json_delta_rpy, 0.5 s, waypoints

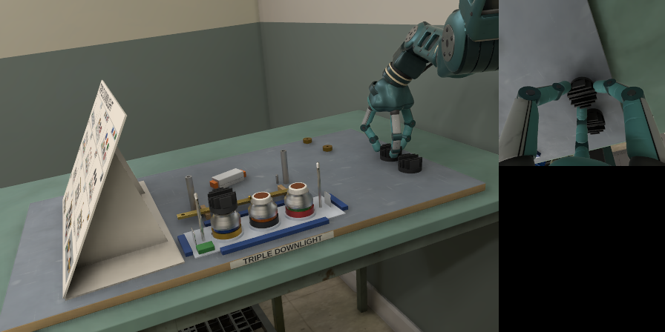R 561 -73 864, 0 -1 -100, -71 -70 0, 43, tips 0 -29 152, 26 15 152, -27 15 152. Base. Camera -315 391 1219, 92 -14 -36, -19 -97 -11

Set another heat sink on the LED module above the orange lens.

{"arm": {"position": {"x": -7.8, "y": 14.1, "z": 45.3}, "rotation": {"roll": 0.0, "pitch": -0.1, "yaw": 1.0}, "grip": 0.19, "thumb": {"thumb_x": 0.0, "thumb_y": 10.5, "thumb_z": -4.1}, "index": {"index_x": -13.2, "index_y": -7.5, "index_z": -5.4}, "middle": {"middle_x": 12.1, "middle_y": -7.5, "middle_z": -5.1}}, "base": {"forward": 0.1, "left": 0.0, "turn_left": 0.0}}
